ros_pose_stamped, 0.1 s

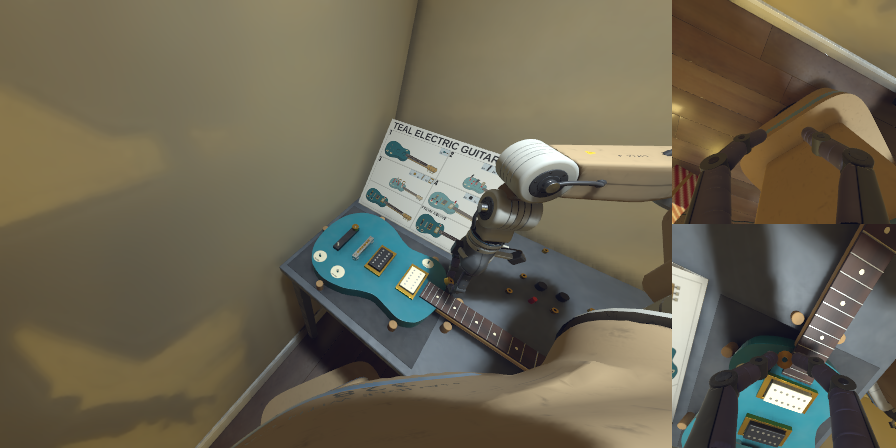R 239 -381 846, -1 1 -100, -79 61 1, 15, tips 0 -15 146, 0 16 147. L 50 330 431, 0 0 -100, 84 -54 0, 40, tips 0 28 146, 0 -28 147. Base. Head -20 49. Camera 94 -28 1344, 62 -23 -75, -34 -94 0
right_pose: {position: {x: 0.2389, y: -0.3808, z: 0.8464}, orientation: {x: 0.443, y: -0.896, z: -0.006, w: 0.004}}
right_gripper: {position: 0.0147}
right_thumb: {thumb_x: 0.0000, thumb_y: -0.0150, thumb_z: 0.1462}
right_index: {index_x: 0.0000, index_y: 0.0164, index_z: 0.1465}
left_pose: {position: {x: 0.0500, y: 0.3301, z: 0.4307}, orientation: {x: 0.878, y: 0.479, z: 0.000, w: 0.001}}
left_gripper: {position: 0.0398}
left_thumb: {thumb_x: 0.0000, thumb_y: 0.0284, thumb_z: 0.1460}
left_index: {index_x: 0.0000, index_y: -0.0279, index_z: 0.1465}
base: {forward: 0.0000, left: 0.0000, turn_left: 0.000}
head: {pan: -0.351, tilt: 0.849}

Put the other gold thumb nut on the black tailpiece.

right_pose: {position: {x: 0.2798, y: -0.3432, z: 0.8529}, orientation: {x: 0.574, y: -0.818, z: 0.043, w: -0.012}}
right_gripper: {position: 0.0000}
right_thumb: {thumb_x: 0.0000, thumb_y: -0.0085, thumb_z: 0.1438}
right_index: {index_x: 0.0000, index_y: 0.0071, index_z: 0.1434}
left_pose: {position: {x: 0.0502, y: 0.3304, z: 0.4306}, orientation: {x: 0.878, y: 0.479, z: 0.000, w: 0.001}}
left_gripper: {position: 0.0400}
left_index: {index_x: 0.0000, index_y: -0.0283, index_z: 0.1463}
